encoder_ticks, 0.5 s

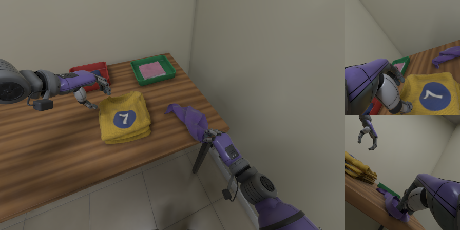R joints 1 26 -9 116 -46 10 64, 426 -130 33, 69 36 -62, 55 29 78, 0, tips 7 52 122, 20 39 121, 2 57 130, -13 47 122. L joints 69 78 -46 122 68 -42 16, 499 248 178, 20 -11 -97, -85 48 -23, 49, tips 15 -15 124, 21 -79 125, 4 -79 125, -13 -79 121. Torso joints 411. Base. Head 0 52. Camera 169 0 505, 62 0 -78, 0 -100 0
2059,2344,1949,3368,1529,2166,2773,0,7,52,122,20,39,121,2,57,130,-13,47,122,2830,2939,1526,3434,2824,1569,2227,49,15,-15,124,21,-79,125,4,-79,125,-13,-79,121,411,0,0,2048,2048,2636

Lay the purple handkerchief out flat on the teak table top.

2108,2478,1856,3515,1575,1933,2814,0,21,90,96,18,23,111,6,33,117,-13,47,122,2830,2940,1526,3434,2824,1570,2227,49,15,-14,124,21,-78,125,4,-79,125,-13,-79,121,411,0,0,2048,2047,2636
